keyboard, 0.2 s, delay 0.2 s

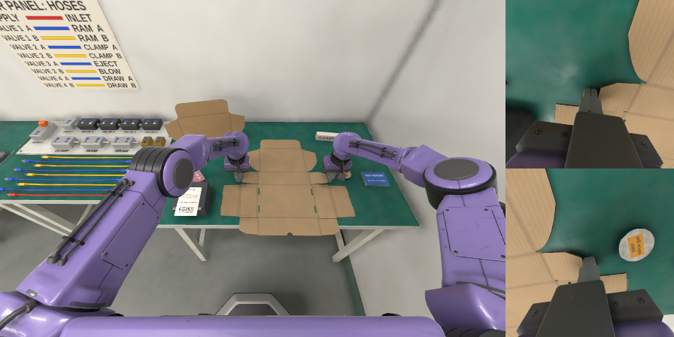R 326 687 484, 0 100 0, 100 0 -1, 0. L -60 686 486, 0 100 0, 100 0 -1, 0. Base. Head 0 52. Camera 699, 0 79 62, 100 0 0

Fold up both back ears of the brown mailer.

R> a7 r16 j7 L> d6 r15 l7 z5
